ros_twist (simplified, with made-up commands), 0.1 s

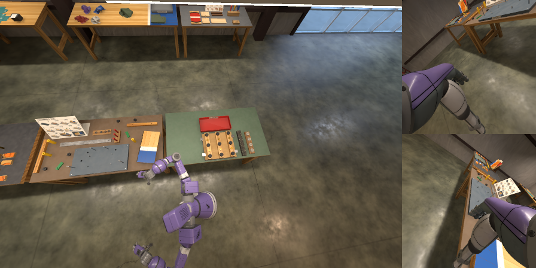R 502 -319 305, 0 0 -100, 99 -17 0, 96, tips 15 -12 123, 21 106 124, 4 106 125, -13 107 122. L 501 273 205, 0 0 -100, -97 26 0, 96, tips 15 12 123, 21 -106 124, 4 -106 125, -13 -107 122. Base. Camera 45 -148 1795, -9 -38 -92, -100 7 7

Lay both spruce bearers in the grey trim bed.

right_twist: {linear: {x: 0.000, y: 0.000, z: 0.000}, angular: {x: 0.00, y: 0.00, z: 0.00}}
right_gripper: {position: 0.096}
right_thumb: {thumb_x: 0.000, thumb_y: 0.000, thumb_z: 0.000}
right_index: {index_x: 0.000, index_y: 0.000, index_z: 0.000}
right_middle: {middle_x: 0.000, middle_y: 0.000, middle_z: 0.000}
right_ring: {ring_x: 0.000, ring_y: 0.000, ring_z: 0.000}
left_twist: {linear: {x: 0.000, y: 0.000, z: 0.000}, angular: {x: 0.00, y: 0.00, z: 0.00}}
left_gripper: {position: 0.096}
left_thumb: {thumb_x: 0.000, thumb_y: 0.000, thumb_z: 0.000}
left_index: {index_x: 0.000, index_y: 0.000, index_z: 0.000}
left_middle: {middle_x: 0.000, middle_y: 0.000, middle_z: 0.000}
left_ring: {ring_x: 0.000, ring_y: 0.000, ring_z: 0.000}
cmd_vel: {linear: {x: 0.195, y: 0.000}, angular: {z: 0.01}}
